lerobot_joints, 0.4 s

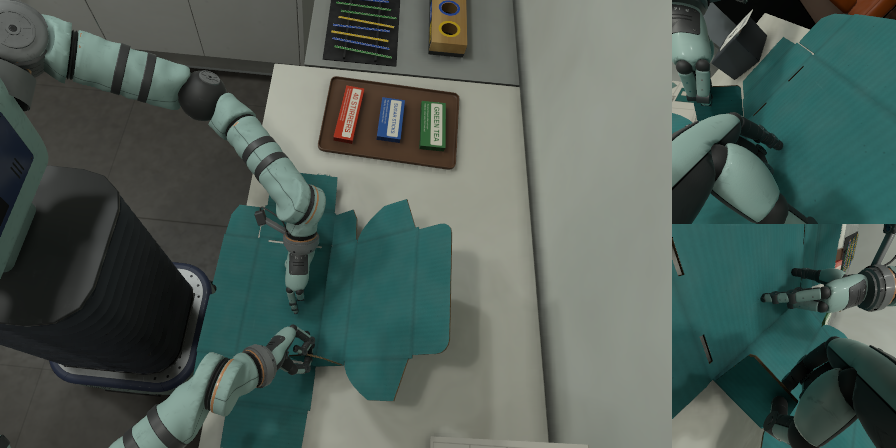R joints 47 50 -43 100 63 -47 -39, 596 -159 73, 73 -12 -67, 8 99 -9, 0, tips 14 31 90, 16 43 91, 5 38 53. L joints 65 23 -54 65 102 -69 -24, 544 -19 12, 0 -1 -100, -11 99 -1, 57, tips 13 9 103, 13 -85 105, 5 -36 62. Torso joints 231. Base. Camera 623 -301 941, -1 42 -91, 99 10 3
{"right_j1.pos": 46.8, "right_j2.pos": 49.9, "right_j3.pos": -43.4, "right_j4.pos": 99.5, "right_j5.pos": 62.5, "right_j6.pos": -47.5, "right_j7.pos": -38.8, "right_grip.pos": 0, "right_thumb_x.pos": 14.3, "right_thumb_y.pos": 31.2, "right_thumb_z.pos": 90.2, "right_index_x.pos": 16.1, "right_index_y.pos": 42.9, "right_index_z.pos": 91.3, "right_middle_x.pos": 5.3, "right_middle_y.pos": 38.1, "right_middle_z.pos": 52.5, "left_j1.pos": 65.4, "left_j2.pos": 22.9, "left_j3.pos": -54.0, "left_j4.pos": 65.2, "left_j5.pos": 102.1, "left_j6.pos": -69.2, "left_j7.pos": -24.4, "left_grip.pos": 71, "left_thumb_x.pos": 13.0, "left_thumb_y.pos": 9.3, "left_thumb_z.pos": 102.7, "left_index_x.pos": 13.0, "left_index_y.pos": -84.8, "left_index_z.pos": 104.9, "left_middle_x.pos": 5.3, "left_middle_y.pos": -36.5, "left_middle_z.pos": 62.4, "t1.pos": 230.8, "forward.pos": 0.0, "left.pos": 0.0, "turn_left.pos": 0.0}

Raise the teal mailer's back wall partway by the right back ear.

{"right_j1.pos": 34.5, "right_j2.pos": 47.1, "right_j3.pos": -38.6, "right_j4.pos": 105.7, "right_j5.pos": 40.2, "right_j6.pos": -38.5, "right_j7.pos": -38.8, "right_grip.pos": 0, "right_thumb_x.pos": 16.7, "right_thumb_y.pos": 43.4, "right_thumb_z.pos": 82.5, "right_index_x.pos": 19.0, "right_index_y.pos": 30.5, "right_index_z.pos": 82.3, "right_middle_x.pos": 5.3, "right_middle_y.pos": 38.1, "right_middle_z.pos": 52.4, "left_j1.pos": 65.2, "left_j2.pos": 22.3, "left_j3.pos": -54.1, "left_j4.pos": 63.7, "left_j5.pos": 101.9, "left_j6.pos": -69.0, "left_j7.pos": -25.3, "left_grip.pos": 52, "left_thumb_x.pos": 12.1, "left_thumb_y.pos": 5.9, "left_thumb_z.pos": 103.3, "left_index_x.pos": 12.7, "left_index_y.pos": -74.3, "left_index_z.pos": 106.9, "left_middle_x.pos": 5.3, "left_middle_y.pos": -36.5, "left_middle_z.pos": 62.5, "t1.pos": 229.9, "forward.pos": 0.0, "left.pos": 0.0, "turn_left.pos": 0.0}
